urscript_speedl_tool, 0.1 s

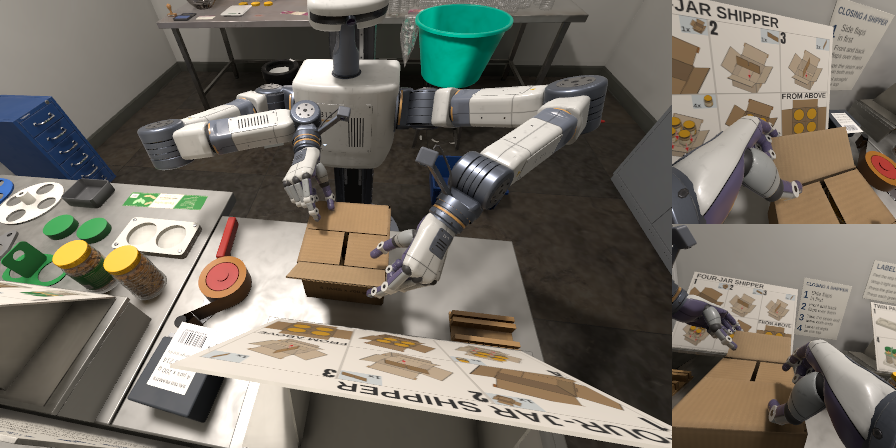R -50 460 426, 34 73 -59, -40 -46 -79, 32, tips 16 15 122, 15 79 125, 6 43 74, -10 40 66, -22 39 60. L 44 448 267, -70 71 10, 15 1 99, 41, tips 15 -9 125, 15 -86 125, 6 -44 75, -10 -40 66, -22 -39 60. Base. Camera 635, -4 76 64, 100 5 0

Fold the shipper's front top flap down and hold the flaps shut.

speedl(in_tool([0.000, 0.000, 0.000, 0.00, 0.00, 0.00]), a=5) # right
rq_move(145) # right
set_thumb([0.000, 0.000, 0.000]) # right
set_index([0.000, 0.000, 0.000]) # right
set_middle([0.000, 0.000, 0.000]) # right
set_ring([0.000, 0.000, 0.000]) # right
set_little([0.000, 0.000, 0.000]) # right
speedl(in_tool([0.057, 0.165, -0.059, 0.02, 0.02, 0.00]), a=5) # left
rq_move(149) # left
set_thumb([0.000, 0.000, 0.000]) # left
set_index([0.000, 0.010, -0.001]) # left
set_middle([0.000, 0.000, 0.000]) # left
set_ring([0.000, 0.000, 0.000]) # left
set_little([0.000, 0.000, 0.000]) # left
set_base([0.000, 0.000, 0.00])
